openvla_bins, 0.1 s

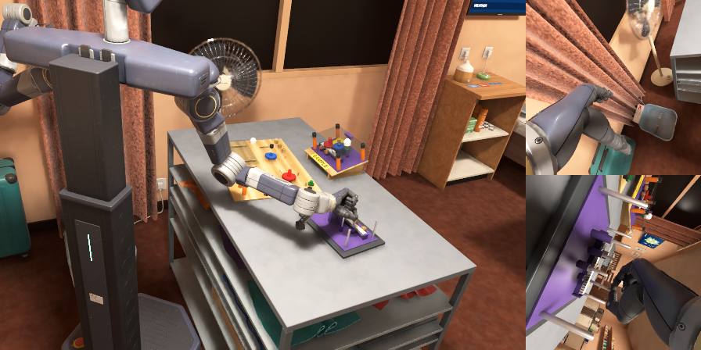R 313 131 1457, 87 46 16, 10 -48 87, 0, tips 18 37 106, 19 53 108, 6 45 64, -10 43 57, -22 42 52. L -790 -409 1681, -10 85 51, -28 47 -84, 96, tips 15 12 123, 21 -106 124, 4 -106 125, -13 -107 122, -28 -104 102. Base. Camera 924, 10 -85 -52

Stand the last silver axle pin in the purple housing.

128 129 129 128 128 128 0 128 128 128 128 128 128 128 128 128 128 128 128 128 128 128 128 128 128 128 128 128 255 128 128 128 128 128 128 128 128 128 128 128 128 128 128 128 128 128 128
